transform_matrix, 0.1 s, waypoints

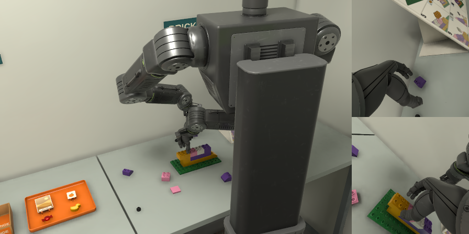R 337 122 85, 1 -3 -100, 98 19 0, 35, tips 12 13 105, 18 61 106, 4 62 105, -9 36 47, -18 35 43. L 528 36 87, -1 0 -100, -82 57 1, 55, tips 12 -5 104, 19 -73 105, 5 -73 105, -8 -34 56, -18 -33 50. Base. Camera -761 405 817, 86 -20 -46, -24 -97 -3
right matrix: -0.188 0.982 0.009 0.337 0.982 0.188 -0.032 0.122 -0.033 0.002 -0.999 0.085; gripper: 0.035; thumb: 0.012 0.013 0.105; index: 0.018 0.061 0.106; middle: 0.004 0.062 0.105; ring: -0.009 0.036 0.047; little: -0.018 0.035 0.043
left matrix: -0.567 -0.824 -0.010 0.528 -0.824 0.567 -0.001 0.036 0.006 0.008 -1.000 0.087; gripper: 0.055; thumb: 0.012 -0.005 0.104; index: 0.019 -0.073 0.105; middle: 0.005 -0.073 0.105; ring: -0.008 -0.034 0.056; little: -0.018 -0.033 0.050
base: 0.000 0.000 0.000

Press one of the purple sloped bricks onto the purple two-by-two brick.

right matrix: -0.426 0.904 0.042 0.303 0.905 0.426 0.008 0.116 -0.011 0.041 -0.999 0.111; gripper: 0.055; thumb: 0.013 0.005 0.105; index: 0.019 0.072 0.105; middle: 0.005 0.073 0.105; ring: -0.009 0.034 0.052; little: -0.018 0.033 0.048
left matrix: -0.304 -0.953 0.001 0.563 -0.953 0.304 -0.002 0.017 0.001 -0.001 -1.000 0.049; gripper: 0.056; thumb: 0.013 -0.004 0.104; index: 0.019 -0.074 0.105; little: -0.018 -0.032 0.049
